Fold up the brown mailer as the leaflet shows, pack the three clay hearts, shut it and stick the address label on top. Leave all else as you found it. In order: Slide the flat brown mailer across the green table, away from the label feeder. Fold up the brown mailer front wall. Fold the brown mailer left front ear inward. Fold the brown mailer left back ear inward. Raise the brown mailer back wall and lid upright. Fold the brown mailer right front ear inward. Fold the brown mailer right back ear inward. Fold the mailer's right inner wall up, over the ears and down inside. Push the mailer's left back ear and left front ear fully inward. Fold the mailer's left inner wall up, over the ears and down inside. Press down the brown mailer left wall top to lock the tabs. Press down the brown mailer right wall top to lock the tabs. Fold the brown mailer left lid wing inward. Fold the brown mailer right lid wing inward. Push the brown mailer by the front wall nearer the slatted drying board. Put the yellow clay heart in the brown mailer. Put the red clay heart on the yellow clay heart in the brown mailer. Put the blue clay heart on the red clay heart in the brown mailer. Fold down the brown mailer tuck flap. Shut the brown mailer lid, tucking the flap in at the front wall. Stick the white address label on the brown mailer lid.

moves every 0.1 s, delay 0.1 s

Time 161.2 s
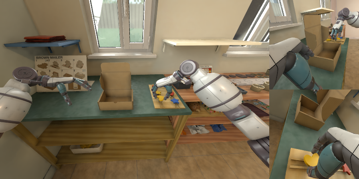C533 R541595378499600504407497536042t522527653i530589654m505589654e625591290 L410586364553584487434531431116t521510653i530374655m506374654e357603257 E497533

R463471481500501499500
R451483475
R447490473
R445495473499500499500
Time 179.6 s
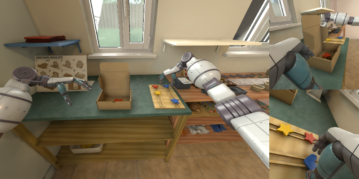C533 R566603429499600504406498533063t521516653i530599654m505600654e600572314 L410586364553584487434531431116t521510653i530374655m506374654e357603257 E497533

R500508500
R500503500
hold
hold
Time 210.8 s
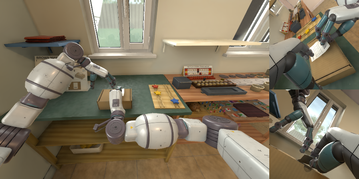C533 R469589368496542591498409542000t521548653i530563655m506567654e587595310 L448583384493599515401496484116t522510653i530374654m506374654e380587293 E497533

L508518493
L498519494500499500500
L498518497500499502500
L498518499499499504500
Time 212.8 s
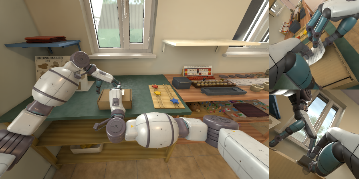C533 R469587368495542591497409542016t522537653i530574654m506574654e588595311 L449590382496598517402499482117t522510653i529372654m507374654e379593290 E497533

R500501498 Li505511503
R499501497t499502499
R499501496t499502500
R499501496t498502500 Li505512503m498502501
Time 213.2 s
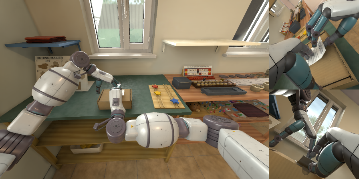C533 R469587368495542591497409542018t522537653i530575654m506574654e588595310 L449590382496598517402499482117t522510653i530372654m507374655e379593290 E497533

R500501495
R500501495t499503499
R500501495 Li504513503
R499501495t498504499 Li504513504
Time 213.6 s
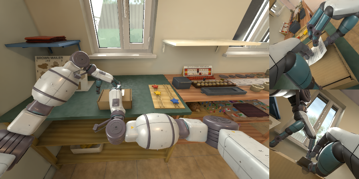C533 R469587367495542591497409542017t522537654i530575654m506575654e588596310 L449590382496599517402499482117t522510653i530372654m506374655e379593289 E497533

R499501494
R500500493t498504499e499499501 Lm497502501
R500499491e499498501 Li504513503
R500498488t499504498e499500500
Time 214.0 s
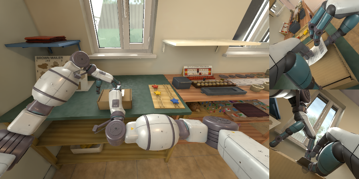C533 R469587365495542591497409542017t522537654i530575654m506575654e588595310 L450590382496599517402499482116t522510653i530374655m506374654e379593289 E497533

R500497485t499505498e498501500
R500496483t499505498e498502500
R500497488t501500500e498501500 Li502513503
R500499494t501499501 Li502513503m501502501
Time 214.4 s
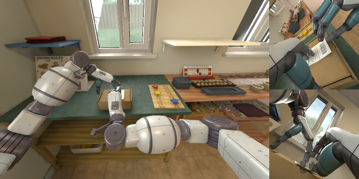C533 R469585359495542591497409542013t520542652i530575654m506575654e588596310 L449590382496599516402499482116t522510653i532374655m504374654e379593290 E497533

Li501513503
hold
Lm501502501
R499502503 Lm502501501
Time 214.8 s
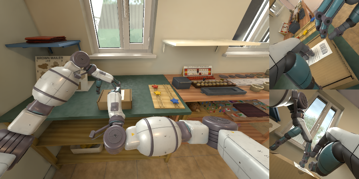C533 R469584357495542591497409542014t521541653i530575654m506575654e588596310 L450590382496599516402499482116t522510653i532374655m504374654e379593290 E497533

Li500513502
R499503504
R499504505 Li499514503m503502501
R499504505
hold
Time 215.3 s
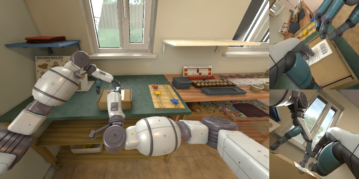C533 R469585358495542591497409542014t521541653i530575654m506575654e587596310 L449590382496599516402499483116t522510653i532373654m504374654e379593290 E497533

Li498515503
Lm504502501
hold
L499514503498500508500
L500505504498501505500i498515503
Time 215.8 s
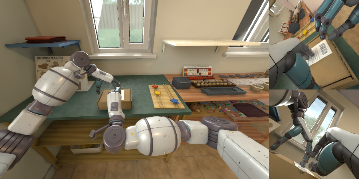C533 R469585358495542591497409542014t521541653i530575654m506575654e587596310 L450590382496599516401499483116t522510653i531374654m506374654e379593290 E497533

L500497507499501504500
L500489512499500504500m502500501
L500492514i499505501m499499500
L500501515i500491498m498499499
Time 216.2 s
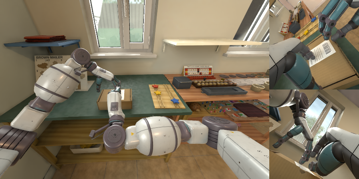C533 R469585358495542591497409542014t521541653i530575654m506575654e588596309 L450586385495599515401497484109t522510653i529388657m508375656e382589293 E497533

R500501500 L499512511i501487498
L498516506500500503500i501489498m499499499
L498514501500499504500i501495499m499499500
Li501497499
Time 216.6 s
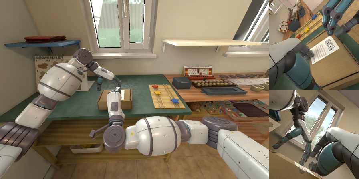C533 R469585358495542591497409542014t521541653i530575654m506575654e588596310 L449589388493599515401496483116t522510653i529375655m506373654e383589294 E497533

hold
Lm500501501
Rt500499500i500501500m500501500
R510495503494501500500t500496500i500504500m500505500 L501505500498500503500i502496498
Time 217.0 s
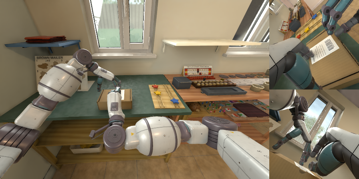C533 R469585358495542591497409542014t521540653i530575654m506575654e588596310 L449589388494599516402497483115t522510653i529376655m506374654e383590294 E497533

R526485505484501500500t500493500i500508500m500508500e521485500 L502495497499501501500
R538478505479500499500t500490500i500510500m500510500e532476498 L503490487i502495498
R543477503480500499500t500489500i500511500m500511500e536475495 L503490474500500501500
R543481501482500499500t500489500i500511500m500511500e537478492 L502496467i500496499
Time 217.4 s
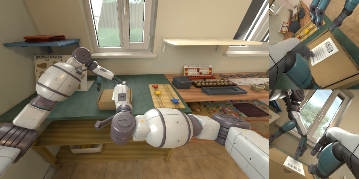C533 R482579359496563578497422563036t521530653i530586654m506586654e599589308 L450586383494599516401497484115t522510653i531377656m506374655e381590291 E497533

R543485502483500499500t500489500i500511500m500511500e538479489 L500506469i499497499
R544488504485500499500t500491500i500508500m500509500e539479486 L500513479499500501500
R545489504486501499500i500505500e539479484 L499517491498500503500
R546490503486501500500e539479481 L499514498498500503500
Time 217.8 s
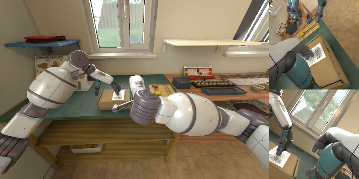C533 R503573359497580560495440580059t521519653i530598654m506598654e615580303 L450589374493598516402495483116t522510653i529373654m505373654e377594286 E497533

R545489503486500500500e538478479
R533493503489500499500 L500504499499500501500i501501500
R515497503 L502493497499501500500
L502491490499501500500
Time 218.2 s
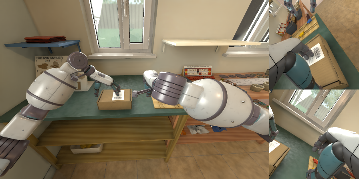C533 R514571359497586550495450586060t521518653i530598654m506599654e626573297 L450589373494599516401497483116t522510653i530374654m506374655e376594286 E497533

L501495481
R500500499 L500507481499500502500
L498514490499500503500
L498515498499500503500
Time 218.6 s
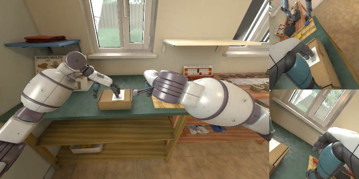C533 R514570360498586550495450586060t521518653i530598654m506599654e626574297 L451589367493599515402495483116t522510653i530374654m506374654e374595283 E497533

hold
L500507502499500501500
L502501502499500500500
L502492502
